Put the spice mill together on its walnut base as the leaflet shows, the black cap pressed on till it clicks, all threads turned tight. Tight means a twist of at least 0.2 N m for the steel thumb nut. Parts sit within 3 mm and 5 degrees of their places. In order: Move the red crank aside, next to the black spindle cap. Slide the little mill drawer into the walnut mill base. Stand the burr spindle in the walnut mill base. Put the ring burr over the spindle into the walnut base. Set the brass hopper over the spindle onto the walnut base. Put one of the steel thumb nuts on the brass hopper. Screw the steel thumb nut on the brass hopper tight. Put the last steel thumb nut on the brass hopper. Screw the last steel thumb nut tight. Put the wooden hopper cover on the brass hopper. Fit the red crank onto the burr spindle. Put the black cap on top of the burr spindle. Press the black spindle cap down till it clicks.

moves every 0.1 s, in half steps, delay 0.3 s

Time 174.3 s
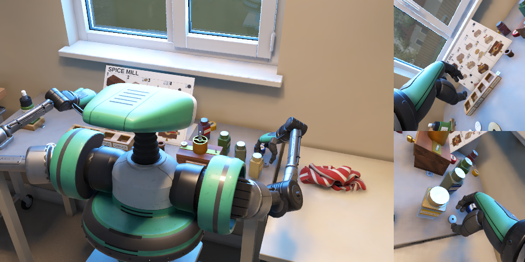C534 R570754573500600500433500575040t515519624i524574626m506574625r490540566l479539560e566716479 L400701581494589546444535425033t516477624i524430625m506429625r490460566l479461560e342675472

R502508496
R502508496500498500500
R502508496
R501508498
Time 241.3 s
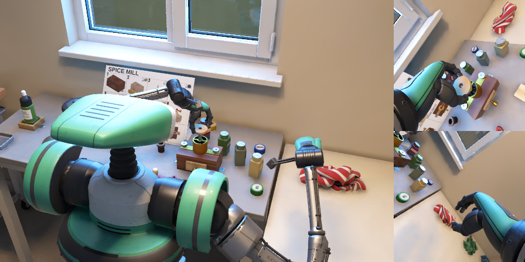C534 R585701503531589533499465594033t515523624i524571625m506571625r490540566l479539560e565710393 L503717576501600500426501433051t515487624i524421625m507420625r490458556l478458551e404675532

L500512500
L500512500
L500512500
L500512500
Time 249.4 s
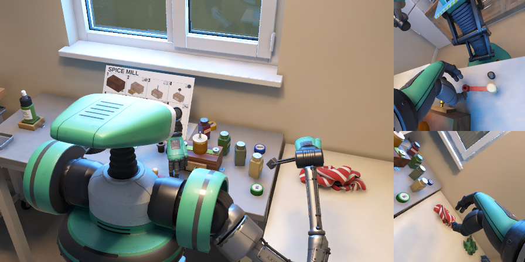C534 R585701503531589533499465594033t515523624i524571625m506571625r490540566l479539560e565710393 L477753553500600500484500599036t515479624i524428625m506428625r490460566l479461560e412695528

L502510501
L502510501
L502510501498498499500
L500510500
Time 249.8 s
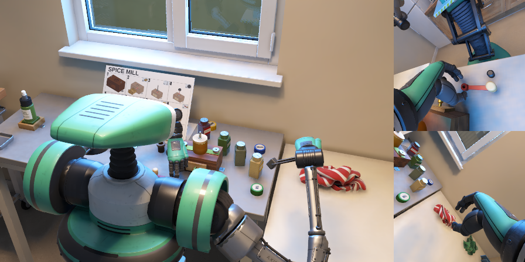C534 R585701503531589533499465594033t515523624i524571625m506571625r490540566l479539560e565710393 L477755553500600500483500599036t515479624i524428625m506428625r490460566l479461560e413696528

L500512500
L500512500
L500512500
L500510500
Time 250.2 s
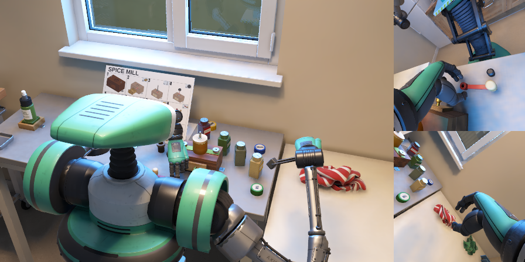C534 R585701503531589533499465594033t515523624i524571625m506571625r490540566l479539560e565710393 L477757553500600499483501598036t515479624i524428625m506428625r490460566l479461560e414697528

L500508500
L500506500
L500506500
L500506500
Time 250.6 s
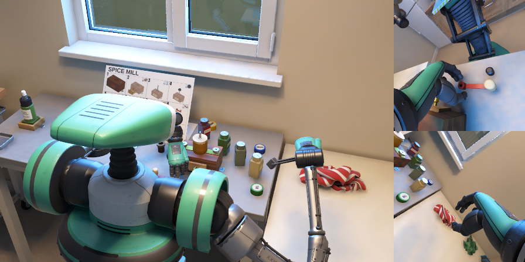C534 R585701503531589533499465594033t515523624i524571625m506571625r490540566l479539560e565710393 L477759553500600499483501598036t515479624i524428625m506428625r490460566l479461560e415698527

L500506500
L500506500
L500500500
hold
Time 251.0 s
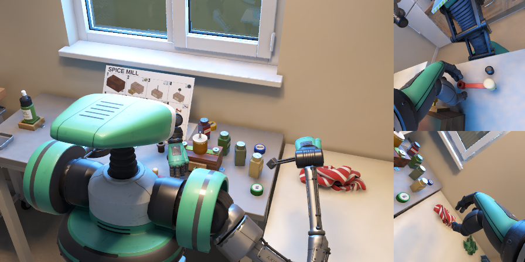C534 R585701503531589533499465594033t515523624i524571625m506571625r490540566l479539560e565709393 L477761553500600499483501598036t515479624i524428625m506428625r490460566l479461560e415698527

hold
hold
hold
hold
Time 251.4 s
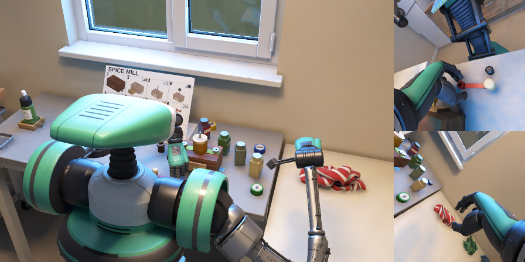C534 R585701503531589533499465594033t515523624i524571625m506571625r490540566l479539560e565710393 L477761553500600499483500598036t515479624i524428625m506428625r490460566l479461560e415698527

L498498499t500496500i500503500m500503500
L498496499t500495500i500504500m500504500
Li500504500m500505500
Lt500496500i500504500m500505500
Lt500497500i500504500m500505500
Lt500497500i500504500m500505500
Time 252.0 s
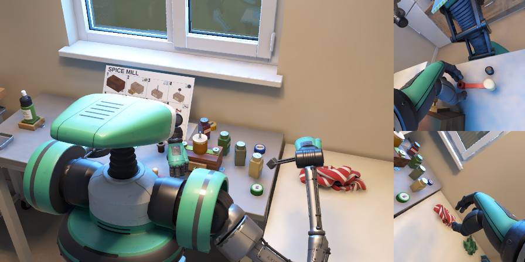C534 R585701503531589533499465594033t515523624i524571625m506571625r490540566l479539560e565710393 L477761553500600499483501598031t515476624i524430625m506430625r490460566l479461560e415698527

Lt500497500i500504500m500505500
Lt500497500i500504500m500505500
Lt500496500i500504500m500505500
Lt500501500i500505500m500499500
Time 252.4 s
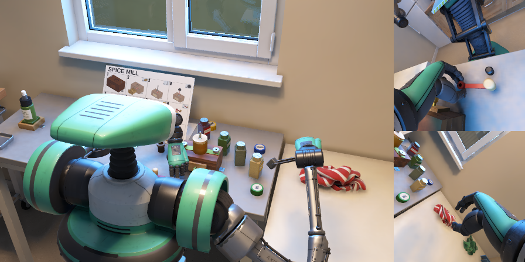C534 R585701503531589533499465594033t515523624i524571625m506571625r490540566l479539560e565710393 L477760553500600499483501598021t515472624i524435625m506436625r490460566l479461560e415698527

Li500505500
Lt500495499i500501500m500503499l500500499
Lt501485496i499503498m500508497r500500497l500500498
Lt501485496i499504498m500508497l501500497
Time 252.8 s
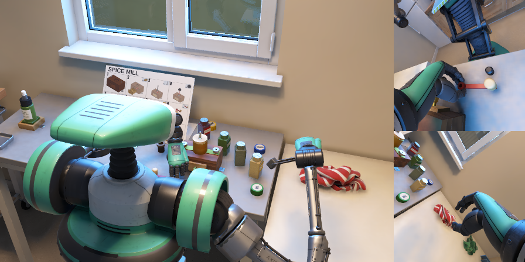C534 R585701503531589533499465594033t515523624i524571625m506571625r490540566l479539560e565710393 L477760553500600499483501598017t515471625i524439625m506439626r490460566l479461560e415698527

Lt500489497i499503498r500500497
Lt500487496i499505498m499510496r500500497l501499497
Lt500485496r500500497
Lr500500497l500500498
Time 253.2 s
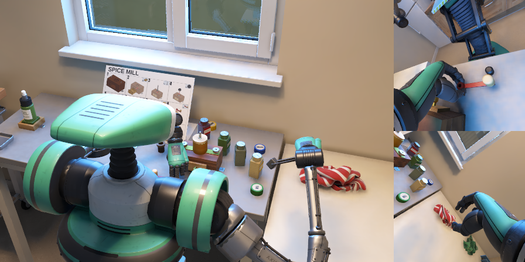C534 R585701503531589533499465594033t515523624i524571625m506571625r490540566l479539560e565710393 L477760553500600499483501598013t516469624i523442625m507439625r490460564l479461558e415698527

Lr500500497l500500498
Ll500500498
Lr500499497l500499498
hold
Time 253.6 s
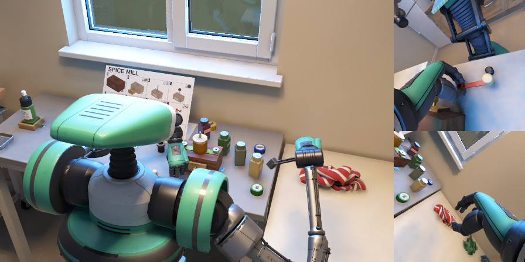C534 R585701503531589533499465594033t515523624i524571625m506571625r490540566l479539560e565710393 L477760553500600499483501598012t516468624i523442624m506439625r490460561l479460555e415698527

L500494500
L500472500t499486495r500499499l500499498
L500444500501496498500
L504410505502486501500
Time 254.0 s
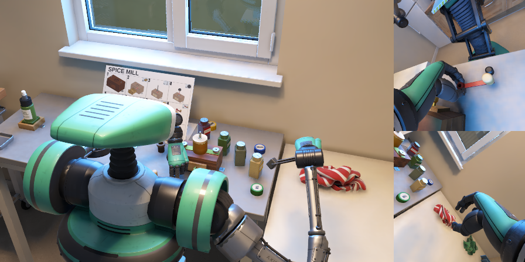C534 R585701503531589533499465594033t515523624i524571625m506571625r490540566l479539560e565710393 L477760553500600499483501598012t516468624i523442624m506439625r490459557l479459553e415698527

L510388507500474500500t499485495m500511495r499499499
L518384514500460500500t499482494i499505498m500512495e476456512
L522396518500446500500t500480493i499506498m499513494r499499499e474458511
L525414522500440500500t500479493i499507498
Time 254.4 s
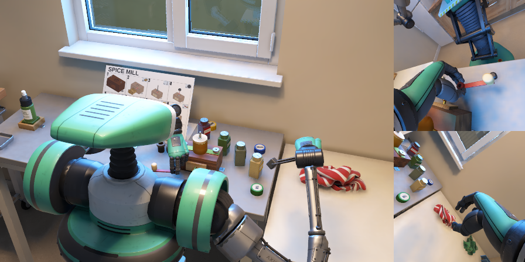C534 R585701503531589533499465594033t515523624i524571625m506571625r490540566l479539560e565710393 L477750554500600500479500598012t516468624i523442624m506439625r490459557l478459551e412695528

L525432522500438500500r500499500
L526448520500438500500i499506498m500514494
L526456520500438500500
L526464520500438500500
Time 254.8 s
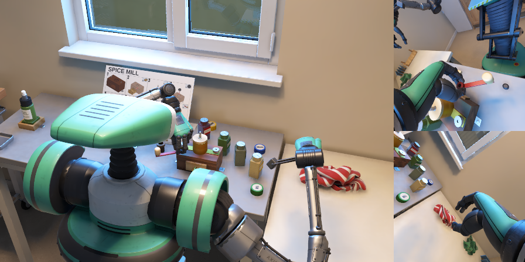C534 R585701503531589533499465594033t515523624i524571625m506571625r490540566l479539560e565710393 L482728558500600500443500582011t516467624i524443624m505439625r490458556l478458551e407687531

L525468522501438498500e474484502
L527474523501438498500t498487496i499503499m500511495e475482501
L525478522501438498500t498486495m500512495
L526484520500438500500t498483494i499504499m499513494
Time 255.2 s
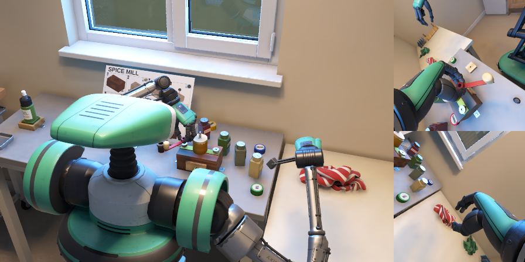C534 R585701503531589533499465594033t515523624i524571625m506571625r490540566l479539560e565710393 L487719562500600500414500551011t516467624i524443624m506439626r490457556l478458551e402685531

L526486520500438500500t499481493i499505498m499514493
L527488521500438500500t500479492
L527490523500436500500i499505498
L527492523501436498500e508476502
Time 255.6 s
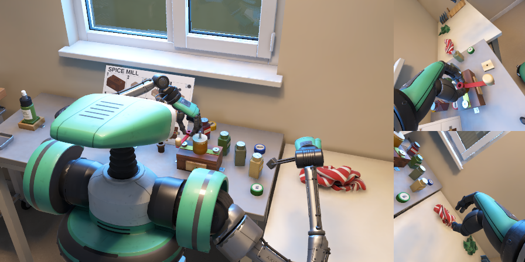C534 R585701503532589533499465594033t515523624i524571625m506571625r490540566l479539560e565709393 L493715567500600500401500510012t515468624i524443625m506439626r490457556l478458551e398681531

L526498520501438498500e511474501
L524500519501442498500
L522504518500446500500
L519508516500456500500
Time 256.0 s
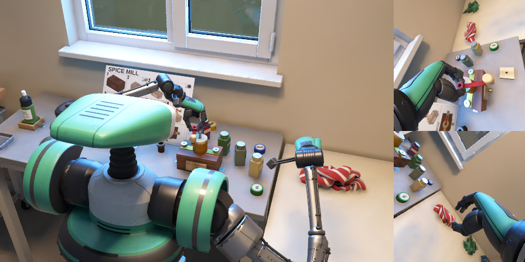C534 R585701503531589533499465594033t515523624i524571625m506571625r490540566l479539560e565709393 L498713571500600500406500467011t515467624i524443624m507439625r490457556l478458551e399678531

L513510514502466501500
L508508506502480501500t499484494i499503499
L504504502500490500500t499487496i499501500m499512495
hold
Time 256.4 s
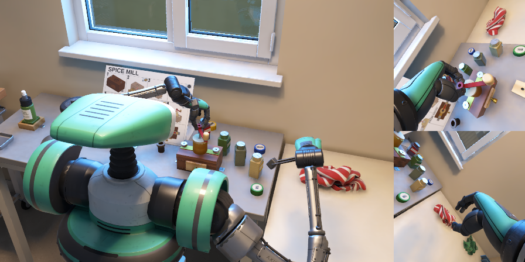C534 R585701503531589533499465594033t515523624i524571625m506571625r490540566l479539560e565709393 L502714575500600500422500437011t515467624i524443624m507439625r490457556l478458551e403674532

hold
Li500503499
hold
hold
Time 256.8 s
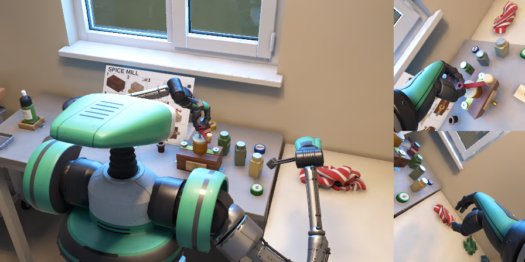C534 R585701503531589533499465594033t515523624i524571625m506571625r490540566l479539560e565709393 L503715575500600500427500432012t515468624i523442625m507439625r490457556l478458551e405674532

L500500500499502497500
L498500499497508496500
L497502501496512495500
L499502502496512494500
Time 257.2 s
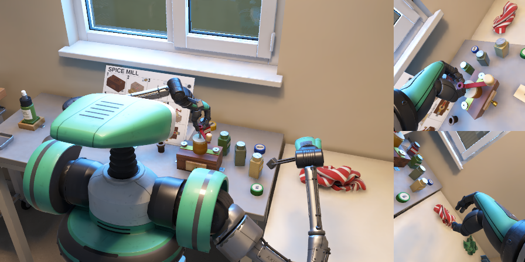C534 R585701503531589533499465594033t515523624i524571625m506571625r490540566l479539560e565709393 L503715575500600500427500432012t515468624i524443625m506439625r490457556l478458551e405674532

L499502502495512493500
L500502500495512493500
L498502499494512495500
L501502498496512495500i499501499
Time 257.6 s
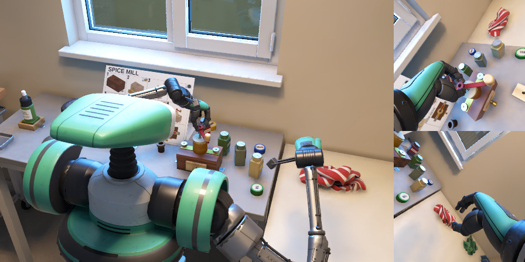C534 R585701503531589533499465594033t515523624i524571625m506571625r490540566l479539560e565709393 L503716576504600497422501438012t515468624i524443625m506439625r490457556l478458551e404676532

L500504500496510495500
L500506500
L500510500
L501512498
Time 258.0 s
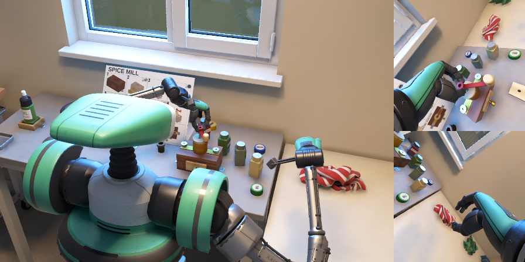C534 R585701503531589533499465594033t515523624i524571625m506571625r490540566l479539560e565709393 L503717575507600493417502444012t515468624i524442624m506439625r490457556l478458551e403678531

L501512498
L498508499
L498506499
L500504500
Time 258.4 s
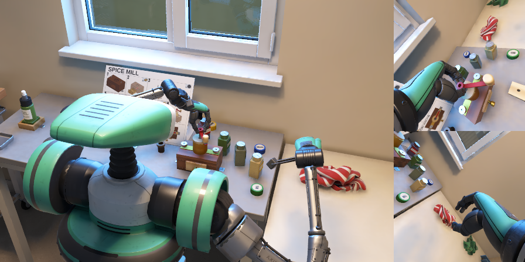C534 R585701503531589533499465594033t515523624i524571625m506571625r490540566l479539560e565709393 L503718575508599492416503445012t515468624i523442624m506439625r490457556l478458551e402680531

L500504500
L500504500
L500506500
hold
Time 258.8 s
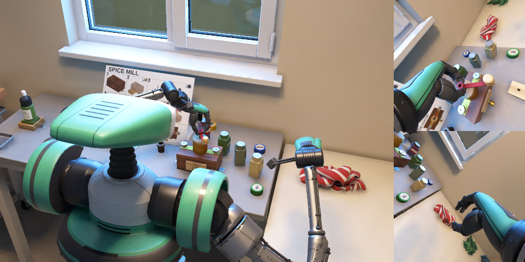C534 R585701503531589533499465594033t515523624i524571625m506571625r490540566l479539560e565709393 L503720575508599492416502445012t515468624i523442624m506439625r490457556l478458551e402680531

L500506500
Lt499483495i500502500m499513494
L500500500t500480493i500504499m499514493
Lt500479493m499515493
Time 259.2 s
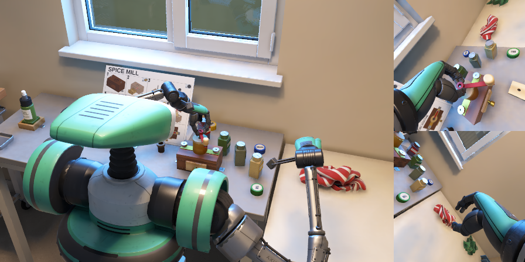C534 R585701503532589533499465594033t515523624i524571625m506571625r490540566l479539560e565709393 L503721575508599493416503445012t515468624i523442624m506439625r490457556l478458551e402681531

hold
Lm499515492
hold
hold
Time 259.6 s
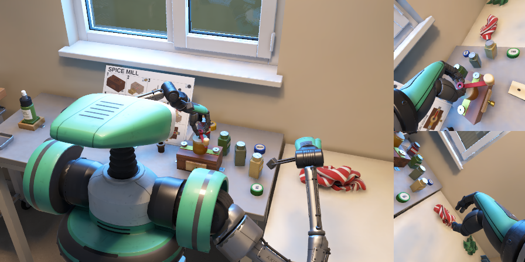C534 R585701503531589533499465594033t515523624i524571625m506571625r490540566l479539560e565709393 L503721575508599493416503445012t515468624i524443624m506439625r490457556l478458551e402681531

hold
L500500500500490500500
L500502500500478500500
L500500500501468498500
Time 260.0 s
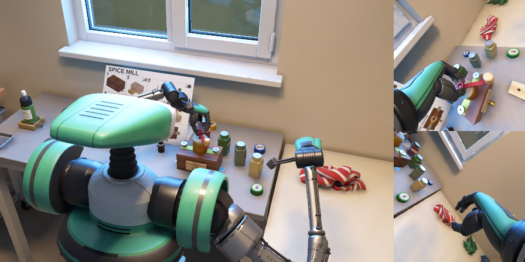C534 R585701503531589533499465594033t515523624i524571625m506571625r490540566l479539560e565709393 L503721575508599493416503445011t516468624i524443624m505440625r490457556l478458551e402681531

L498502499500466500500
L500500500500464500500
L500502500500464500500
L500502500502466501500t498480492m500515493
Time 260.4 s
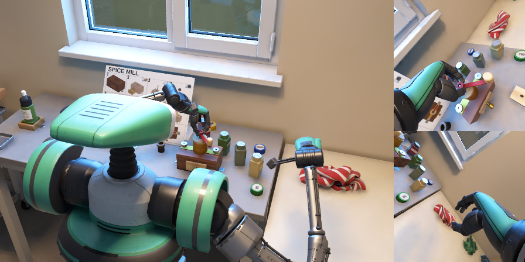C534 R585701503531589533499465594033t515523624i524571625m506571625r490540566l479539560e565709393 L503721575509599494426503433011t516468624i524443624m505440625r490457556l478458551e402680531

L500502500502466501500
L500502500500466500500
L500504500500466500500
L500504500500466500500
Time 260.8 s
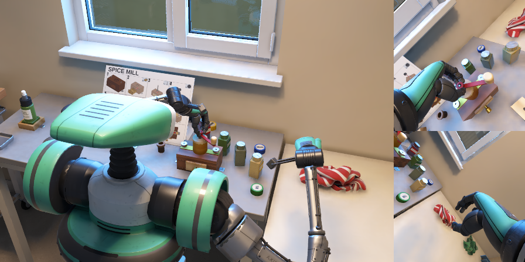C534 R585701503531589533499465594033t515523624i524571625m506571625r490540566l479539560e565709393 L503722576510599497444503417011t516467624i524443624m505439625r490457556l478458551e403679531

L500502500500464500500
L500502500500464500500
L502504501500466500500
L502504501500466500500
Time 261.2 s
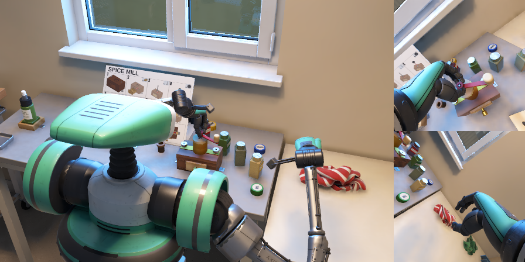C534 R585701503532589533499465594033t515523624i524571625m506571625r490540566l479539560e565709393 L503722576511599499463503407011t515467624i524443624m506439625r490457556l478458551e406679531

L499502502500466500500
L499502502500466500500
L500502500500466500500
L500502500500464500500
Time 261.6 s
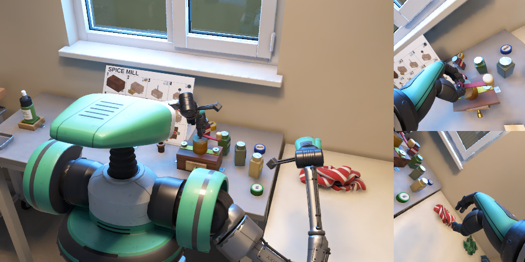C534 R585701503532589533499465594033t515523624i524571625m506571625r490540566l479539560e565709393 L503722576511599502490503401011t515468624i524443624m506439625r490457556l478458551e411679531

L500502500500466500500
L502502501499476502500
L500502500499488502500
hold
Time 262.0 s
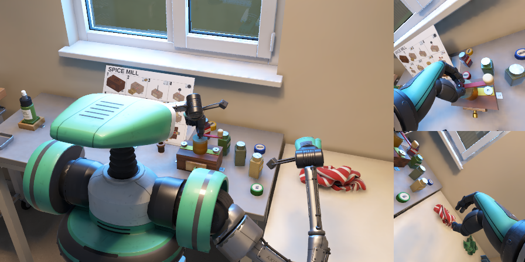C534 R585701503532589533499465594033t515523624i524571625m506571625r490540566l479539560e565709393 L503722576511599504511503401011t515468624i524443624m506439625r490457556l478458551e417679530

hold
hold
L500504500
L500506500
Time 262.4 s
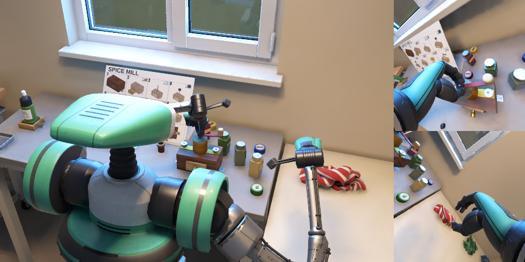C534 R585701503531589533499465594033t515523624i524571625m506571625r490540566l479539560e565709393 L503722576510599505522503403011t515468624i524443624m506439625r490457556l478458551e421679529

L499510502
L500510500
L500512500
L500510500
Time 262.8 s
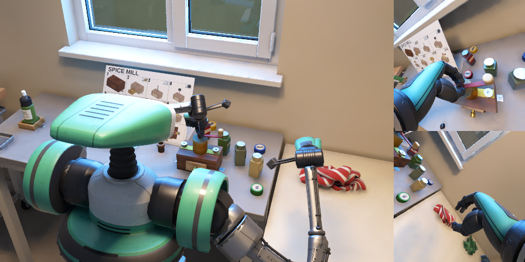C534 R585701503531589533499465594033t515523624i524571625m506571625r490540566l479539560e565709393 L503723576509599505522503402011t515468624i524443624m506439625r490457556l478458551e421679529

L500510500
L500514500
hold
L499500502t500480493i499502500m500516492
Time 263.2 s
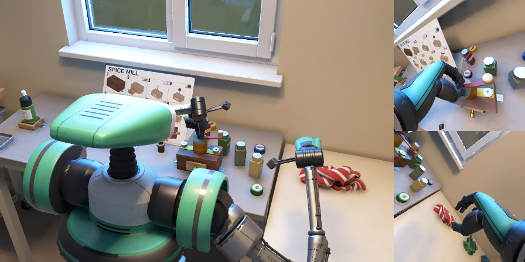C534 R585701503531589533499465594033t515523624i524571625m506571625r490540566l479539560e565709393 L503725576509599505522503402011t515468624i524443624m506439625r490457556l478458551e421680529

hold
hold
hold
hold
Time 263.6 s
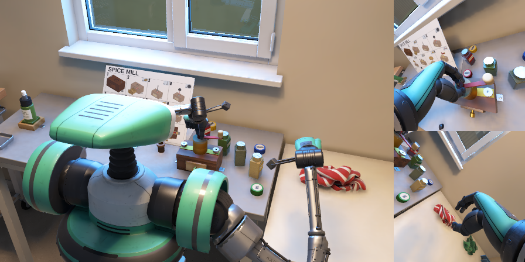C534 R585701503532589533499465594033t515523624i524571625m506571625r490540566l479539560e565709393 L503725576509599505522503402011t515467623i524443624m506439625r490457556l478458551e421680529

hold
L502502501t499483494m498513494
Lt500494498i500501499m499505498
Lt500501500i500499500m500499500
Lt500501500i500498500
Lt500502500i500498500m501498500
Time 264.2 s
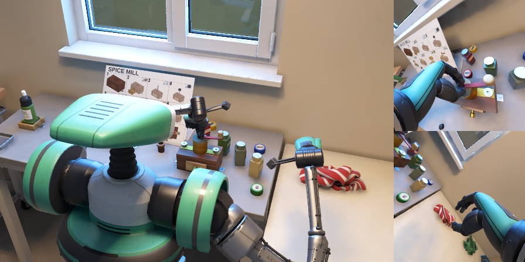C534 R585701503531589533499465594033t515523624i524571625m506571625r490540566l479539560e565709393 L503725576509599505522503402012t515468624i524443625m508439625r490457556l478458551e421680529

Lt500502500i500497500m500498500
Lt500505500i500494500m500495500r500500501l500500501
Lt500508500i500489500m499492500r500502503l500501504
Lt500506500r500503504l501503504
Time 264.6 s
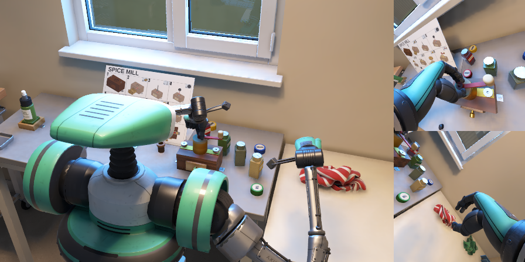C534 R585701503531589533499465594033t515523624i524571625m506571625r490540566l479539560e565709393 L503725576509599505522503402016t515470624i524441625m508437625r490457556l478458551e421680529

Lm499496500r500500505l500501504
Lm499499500r500501503l500500502
Lr500500502l500500502
Lr500500502
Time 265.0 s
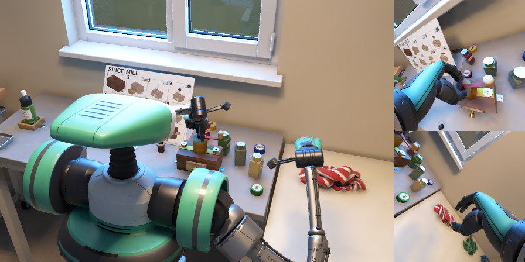C534 R585701503531589533499465594033t515523624i524571625m506571625r490540566l479539560e565709393 L503725576509599505522503402032t515477624i524431625m508430625r490459559l478460554e421680529

Lr500500502l501500502
Lr500500502
L500492500r500500502l501500502
L498484499r500500502
L498476499
L498474499l500500501
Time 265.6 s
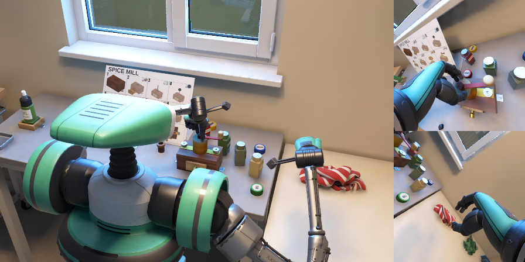C534 R585701503531589533499465594033t515523624i524571625m506571625r490540566l479539560e565709393 L503725576509599505522503402034t515478624i524429625m507429625r490459564l478460558e421680529

L500480500
hold
hold
L500500500
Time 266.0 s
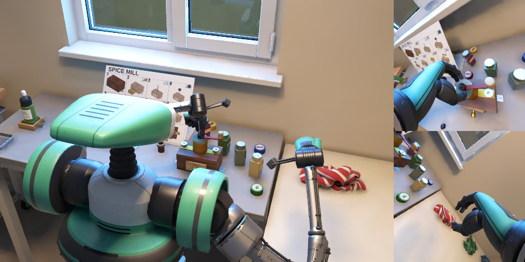C534 R585701503531589533499465594033t515523624i524571625m506571625r490540566l479539560e565709393 L503721576510599505522503402034t515478624i524429625m507429625r490459566l479461559e421679529

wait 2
L501508498
L501518498
L501524498
L500520500
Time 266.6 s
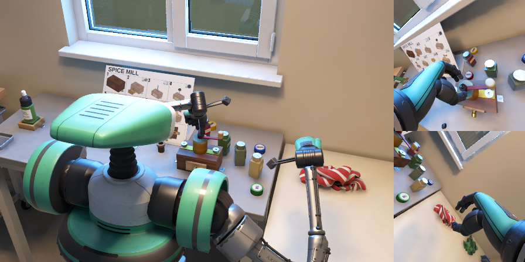C534 R585701503531589533499465594033t515523624i524571625m506571625r490540566l479539560e565709393 L503720576509599505522503402034t515478624i524429625m507429625r490459566l479461560e421678529

L498512499
hold
hold
hold
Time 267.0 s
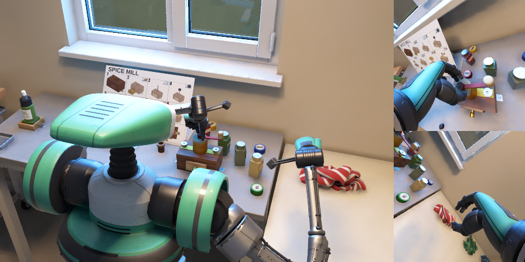C534 R585701503531589533499465594033t515523624i524571625m506571625r490540566l479539560e565709393 L504725576509599505522503402034t515478624i524429625m507429625r490459566l479461560e421680529

Lt500496500i500503500m500505500
hold
Lm500505500
Lt500497501i500503501m500505500
L500500500m500505500
